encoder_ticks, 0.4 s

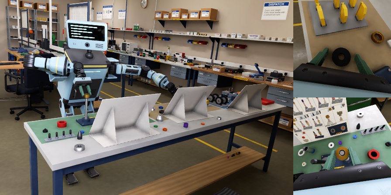R joints 144 51 -108 118 -117 68 75, 586 -228 1023, 69 0 -73, 0 -100 -1, 39. L joints 115 76 -109 61 -122 44 68, 517 801 836, 34 59 -73, 87 -50 1, 84. Torso joints 378. Base. Camera 2042 -895 1438, -75 61 -25, 61 79 9
3685,2625,821,3393,713,2826,2903,39,3354,2914,810,2745,662,2546,2827,84,378,0,0,2048

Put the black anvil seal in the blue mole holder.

3594,2620,776,3408,579,2785,2983,29,3344,2908,806,2735,666,2532,2832,84,378,0,0,2048
